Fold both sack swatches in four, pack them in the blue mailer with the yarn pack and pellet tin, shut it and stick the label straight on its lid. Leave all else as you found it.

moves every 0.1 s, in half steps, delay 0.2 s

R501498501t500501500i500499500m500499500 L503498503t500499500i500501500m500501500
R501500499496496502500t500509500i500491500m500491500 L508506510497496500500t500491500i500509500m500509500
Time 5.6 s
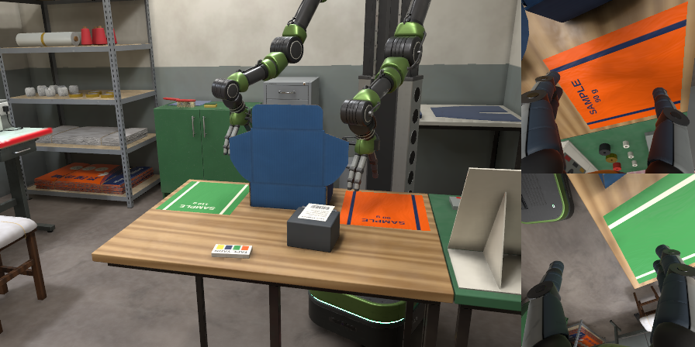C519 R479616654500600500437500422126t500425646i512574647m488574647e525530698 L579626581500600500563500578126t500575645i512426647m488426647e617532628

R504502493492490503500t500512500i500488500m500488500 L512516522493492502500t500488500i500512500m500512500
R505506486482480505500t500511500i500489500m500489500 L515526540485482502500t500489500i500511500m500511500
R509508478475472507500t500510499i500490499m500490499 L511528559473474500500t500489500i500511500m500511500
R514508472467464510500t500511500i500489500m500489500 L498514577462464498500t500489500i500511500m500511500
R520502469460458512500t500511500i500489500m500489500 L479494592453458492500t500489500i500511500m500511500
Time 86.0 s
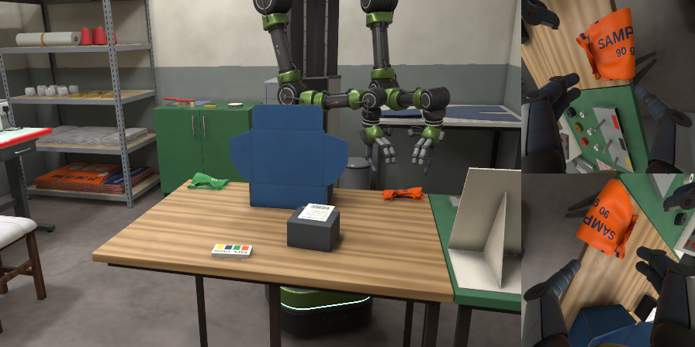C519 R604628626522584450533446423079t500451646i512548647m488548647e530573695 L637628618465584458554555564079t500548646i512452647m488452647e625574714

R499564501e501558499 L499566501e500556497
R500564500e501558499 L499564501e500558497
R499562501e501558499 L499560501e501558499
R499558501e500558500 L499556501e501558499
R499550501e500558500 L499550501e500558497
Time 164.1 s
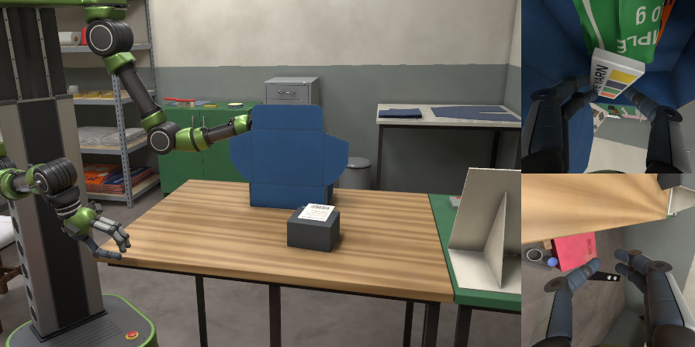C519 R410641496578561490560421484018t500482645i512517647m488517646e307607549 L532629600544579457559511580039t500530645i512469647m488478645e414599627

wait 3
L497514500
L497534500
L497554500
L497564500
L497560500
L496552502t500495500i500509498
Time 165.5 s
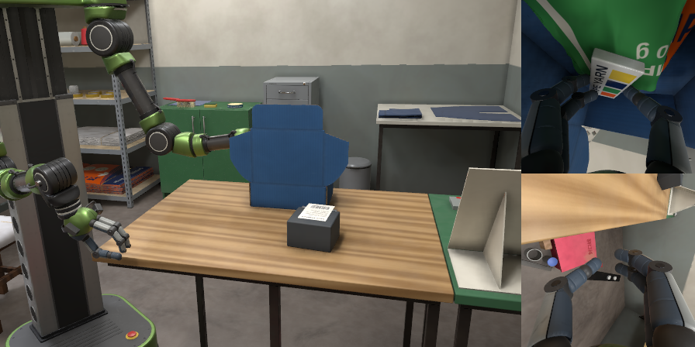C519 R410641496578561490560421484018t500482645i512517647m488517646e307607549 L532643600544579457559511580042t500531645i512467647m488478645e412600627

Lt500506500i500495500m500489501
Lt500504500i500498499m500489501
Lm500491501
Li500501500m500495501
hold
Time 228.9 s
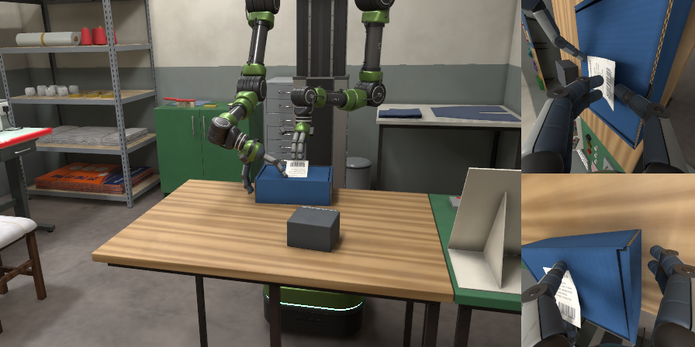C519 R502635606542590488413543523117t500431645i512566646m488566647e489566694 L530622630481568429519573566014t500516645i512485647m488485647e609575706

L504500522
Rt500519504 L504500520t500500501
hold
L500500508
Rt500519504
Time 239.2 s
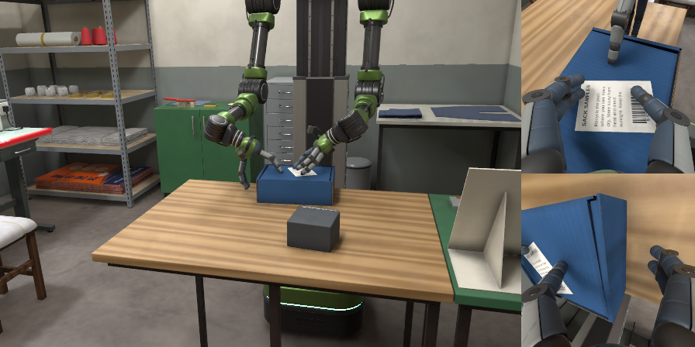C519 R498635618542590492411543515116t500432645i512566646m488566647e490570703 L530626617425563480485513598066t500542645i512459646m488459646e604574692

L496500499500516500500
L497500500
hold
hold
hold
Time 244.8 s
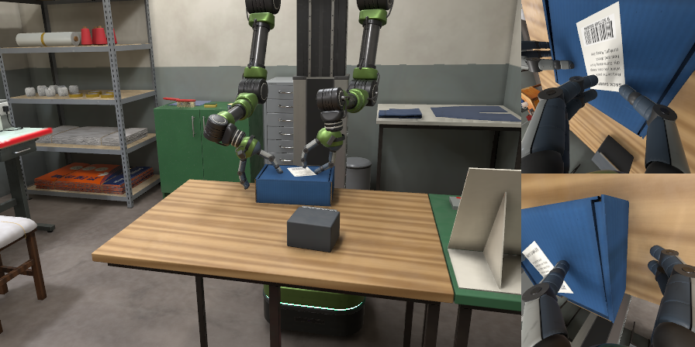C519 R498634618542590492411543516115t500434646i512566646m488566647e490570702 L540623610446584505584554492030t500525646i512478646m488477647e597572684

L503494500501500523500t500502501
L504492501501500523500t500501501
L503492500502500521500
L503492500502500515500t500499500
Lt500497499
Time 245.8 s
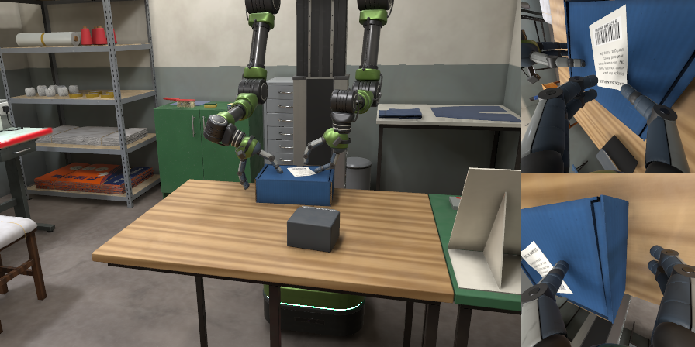C519 R498634618542591492411542515115t500433645i512566646m488566647e490570702 L541621610433574507573568493031t500526646i512478646m488477647e601573687

Rt500506503 L497502503t500496499
L496502502t500496499
L496500502500500503500
L496496502500500506500
L494494500t500495499
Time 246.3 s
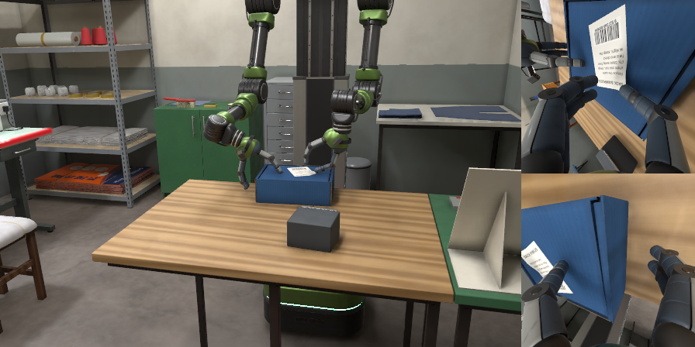C519 R498634618542590492411543515115t500433646i512566646m488566647e490570702 L541622610433574506573568493030t500525645i512478646m488477647e601573687

L493492502500500508500
Rt500506501 L493490502500500508500
L492490500500500508500
Rt500506501 L489490501500500508500t500494499
L489492501500500508500
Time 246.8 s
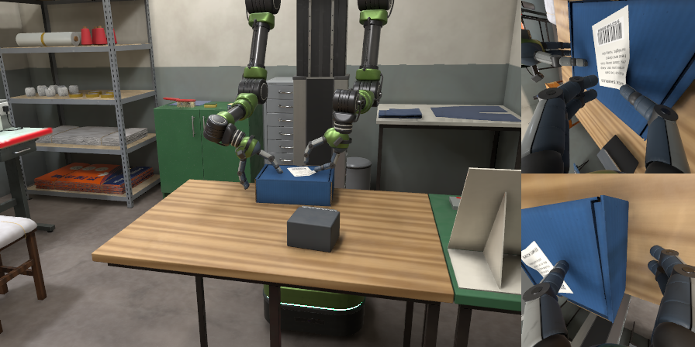C519 R498634618542590492411543515115t500433646i512566646m488566647e490570702 L541620610430571507571570493031t500525645i512478646m488477647e601573687

L487492499500500508500
L489496501500500508500t500497500
L493496502t500500501
L497498503t500502501
Lt500504501
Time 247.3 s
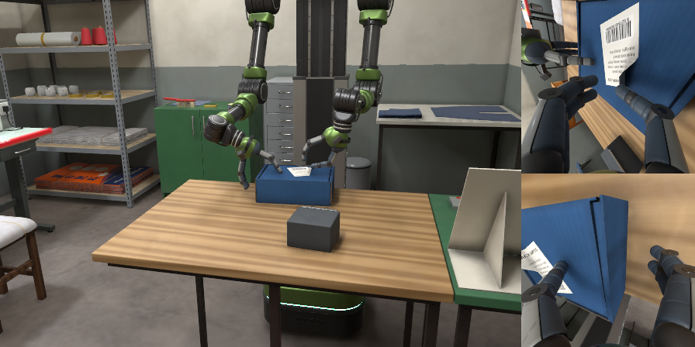C519 R498635618542590493411543515116t500433645i512566646m488566647e490570702 L539619610427568507568573493024t500519644i512478646m488477647e601573687

L500500503501500501500t500504501
Lt500504501
hold
Lt500502500
L497500500
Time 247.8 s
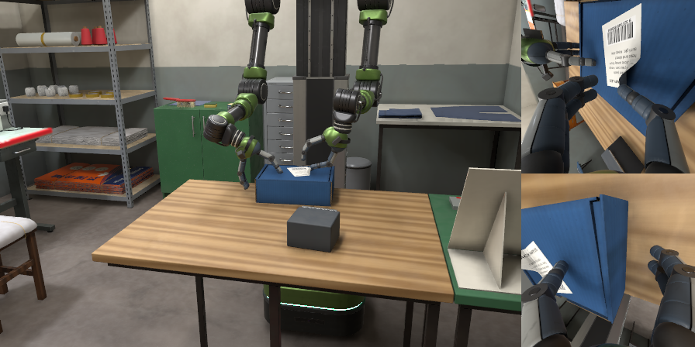C519 R498635618542590493411543515116t500433645i512566646m488566647e490570702 L539619610426567507567574493028t500523645i512478646m488477647e601573687

L493500502500498500500
L490502502499494499500
L490504502498490496500t500496500i500503500m500504500
L494510503499484489500t500495500i500504500m500505500
L496514504501480482500
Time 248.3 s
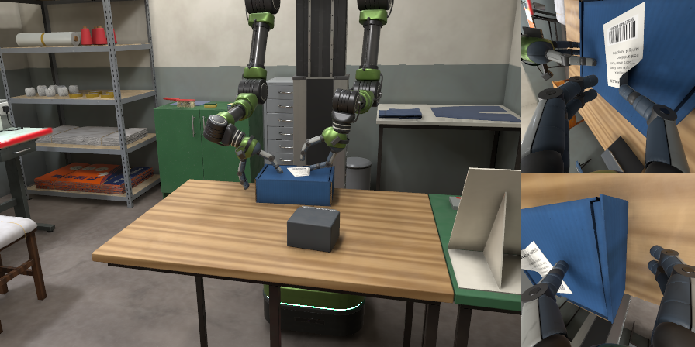C519 R498635618542590493411543515116t500433645i512566646m488566647e490570702 L538619610426567506567574494029t500524645i512478646m488477647e601573687

L499518504500474473500t500495500i500504500m500505500
Rt500507502 L500518506500472467500t500495500i500504500m500505500
L503518506501470463500t500495500m500505500
L506516505504472463500t500495500i500504500m500505500
L509514505504478466500t500495500i500504500m500505500
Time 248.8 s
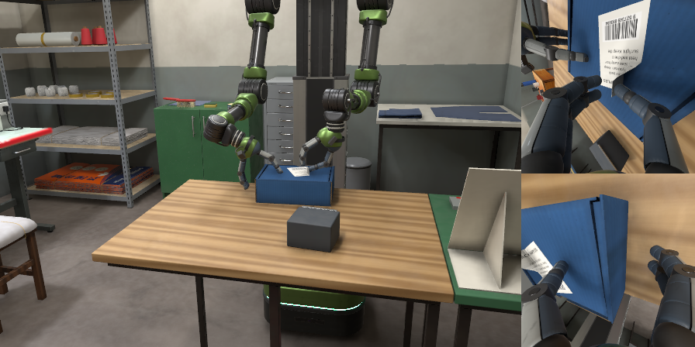C519 R498635618542590493411543515116t500433645i512566646m488566647e490570702 L537622610437577496577563505016t500517645i512483646m488484647e600573688

L510512504506486470500t500495500m500505500
L512510505505492477500t500495500i500504500m500505500
L513506504503496484500t500495500i500504500m500505500
L510504504t500495500i500504500m500505500
Rt500508503 Li500504500m500504500
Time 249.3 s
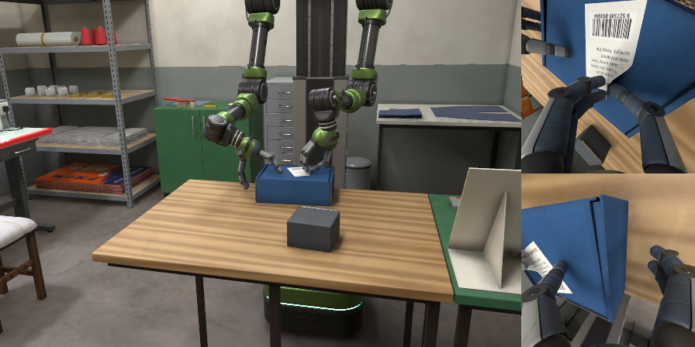C519 R498635618542590493411543515116t500433645i512566646m488566647e490570702 L539625611455589491587546517003t500510645i512488646m488491647e596572685

Li500504501m500501500
Lt500499499i500504500m500501499
Lt500498499i500500499m500503499
Lt500494497i500503498m500507497
Lt500490495i500505497m500509496
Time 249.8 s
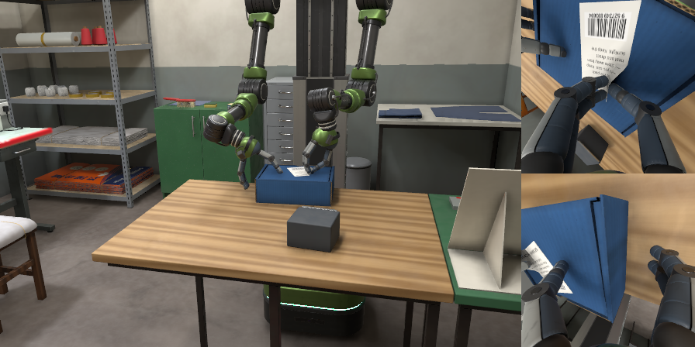C519 R498634618542590492411543515116t500433646i512566646m488566647e490570702 L540625611457590492588544517000t500508646i512492647m488492647e596572685

Lt500488494i500508497m500511496
Rt500508502
Lt500489495i500507497
L504498501
hold
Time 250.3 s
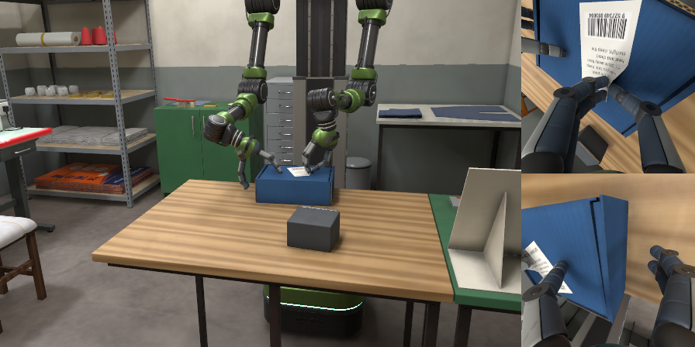C519 R498634618542590492411543515116t500433646i512566646m488566647e490570702 L540625611457590492588544517000t500506645i512493646m488493647e596572685

Rt500508501
hold
Lm500510495
hold
hold
R504510504 L503496500
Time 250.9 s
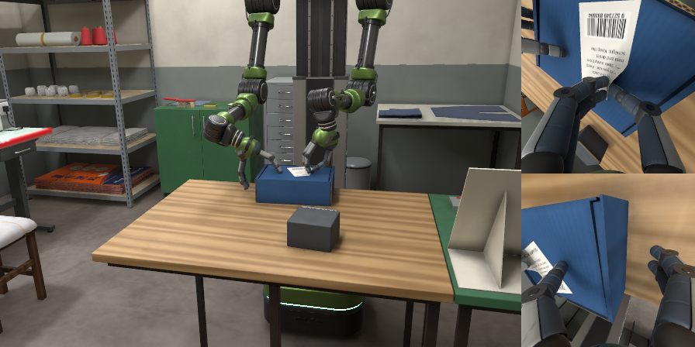C519 R498635618542590493411543515115t500433645i512566646m488566647e490570702 L540626611457590492588544517000t500506645i512493646m488493647e596572685

R504512504t500507503 L503494500
L504490501497500506500
Rt500508503 L506484503496500513500
L506482505495500523500
Rt500511503 L507478507494500530500
L508478510493500537500
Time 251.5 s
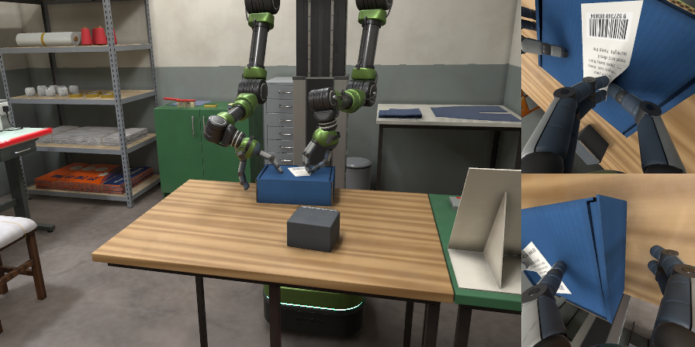C519 R498635618542590493411543515118t500430645i512566646m488566647e490570702 L540625611454588491587547517000t500506645i512493646m488493647e597572687

Rt500512503 L508476512492500541500
L508476515491500546500
Rt500513504 L508474515491500546500
Rt500514504 L511468515491500546500t500487494i500504498m500510496
Rt500515504 L510466512491500543500
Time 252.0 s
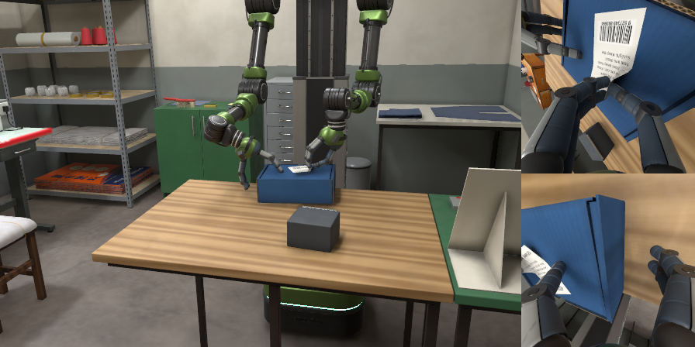C519 R498635618543590492411543515119t500430644i512566646m488566647e490570702 L541621613434574487573567514000t500508646i512495645m488493647e604574696

Rt500516504 L508464510492500539500
Rt500518505 L507468507493500534500i500502499
Rt500519505 L506474503496500526500
Rt500521505 L504480501497500516500
Rt500523506
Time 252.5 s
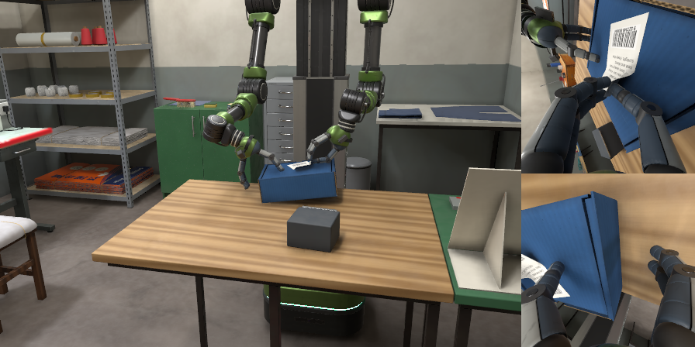C519 R498634618544589492412545514122t500427644i512566646m488566647e490569702 L541616615418555484554584510000t500510647i512496645m488492648e608575703

Rt500524506 Lt500483492i500503499m500510495
Rt500525506
Rt500526506
Rt500527506 L503494500
Rt500528506 L503500500
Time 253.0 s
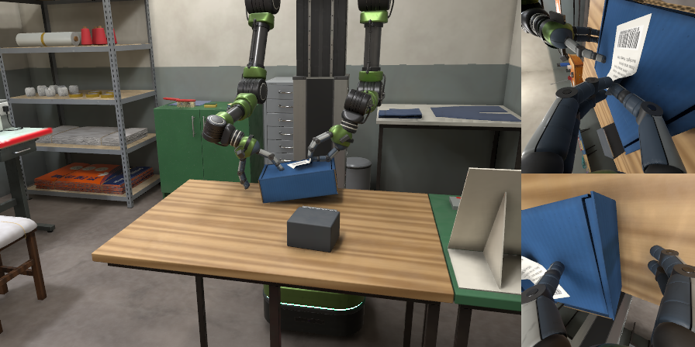C519 R498634618545589492412545514121t500427644i512566646m488566647e490569702 L542615615415551484550586509000t500511647i512498644m488492648e609575704

R503520506t500529506 L503508500
Rt500530506 L501516501
Rt500531505 L501520501
Rt500531505 L500522503
Rt500531505 L501522501
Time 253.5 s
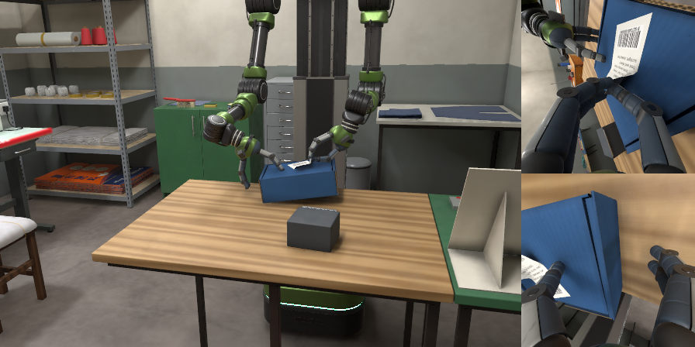C519 R499634618544589492412545514119t500429644i512566646m488566647e490569702 L542616615415550484550586509000t500509646i512499644m488492648e609575704

L501520501
L501522501
hold
L501508501
Rt500524503 Lt500489495i500502499m500511495
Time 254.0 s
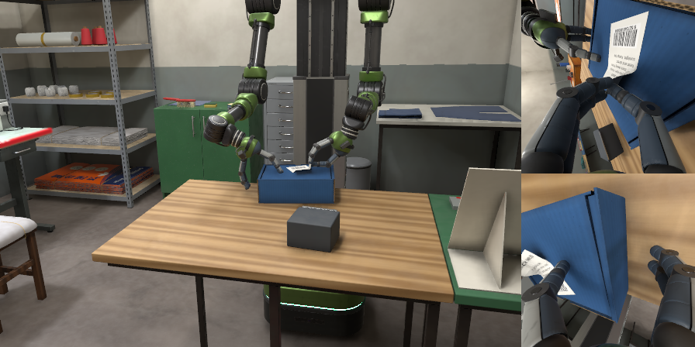C519 R499634618543590492411544515112t500436646i512566646m488566647e490570702 L542621615415550484549586509000t500507646i512498644m488492648e609575704

Rt500523503
Rt500522503
Rt500521503
R497514506
R497506500503494508500t500520503 L503496503
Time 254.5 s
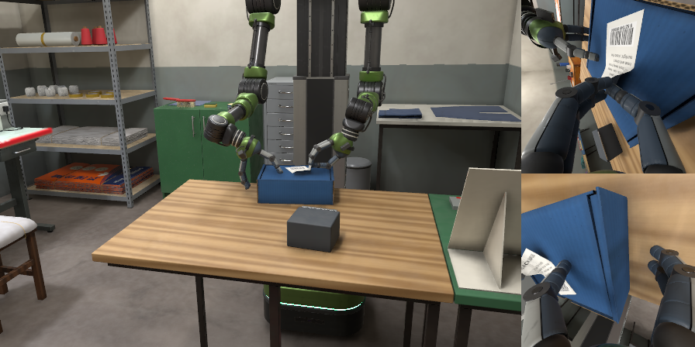C519 R499634618543590492411544515112t500437647i512566646m488566647e490570702 L542622615415550484549587509000t500505645i512497644m488492648e609575704

R498496496503490508500t500519503 L506494503
R503490494502490507500 L506494503
R511486497t500517502 Lm500513494
R528490496t500513501
R548494495t500508501
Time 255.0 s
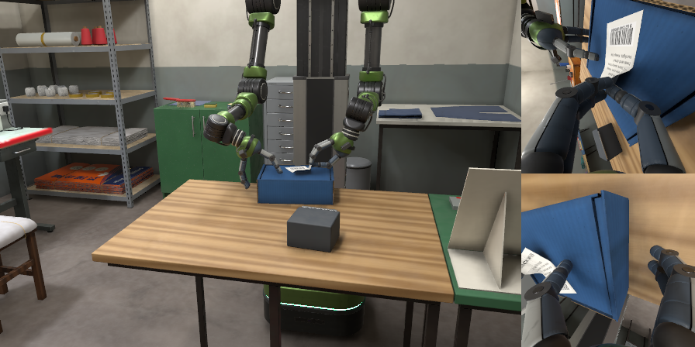C519 R499633617542590495410543511107t500441648i512566646m488566647e490569700 L543621615415550484549586509000t500505645i512497644m488492648e609575705

R548504495t500503500
R541512497t500496500
R527520500t500492499
R517524502t500490499
R511524502t500490499
